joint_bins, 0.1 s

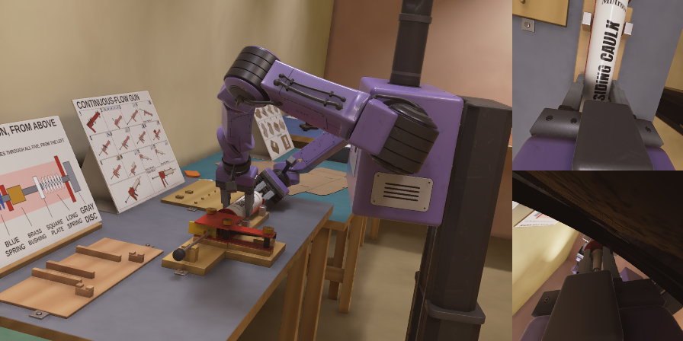R joints 93 100 43 96 23 -82 29, 348 -373 41, 33 93 -18, -75 14 -65, 21. L joints 107 -12 58 85 -45 -41 -13, 379 -209 51, -7 -41 -91, -98 18 0, 49. Torso joints 769. Base. Camera 228 1367 492, 7 -98 -21, -99 -10 12

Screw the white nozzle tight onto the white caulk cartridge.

125 122 132 123 128 119 175 46 128 128 128 128 128 128 128 120 128 128 128 128
